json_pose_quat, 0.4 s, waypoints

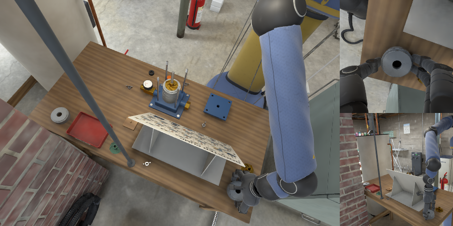R 902 170 21, 0 0 -100, -91 -41 1, 70, tips 0 -47 176, 15 47 177, -15 46 177. Base. Camera 1124 -87 900, -38 -18 -91, -54 84 6
{"arm": {"position": [0.902, 0.170, 0.021], "rotation": [0.003, 0.840, -0.542, -0.001], "gripper": 0.070, "thumb": [0.000, -0.047, 0.176], "index": [0.015, 0.047, 0.177], "middle": [-0.015, 0.046, 0.177]}, "base": [0.000, 0.000, 0.000]}

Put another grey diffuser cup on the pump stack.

{"arm": {"position": [0.902, 0.170, 0.036], "gripper": 0.055, "thumb": [0.000, -0.027, 0.173], "index": [0.015, 0.031, 0.175], "middle": [-0.015, 0.029, 0.174]}}
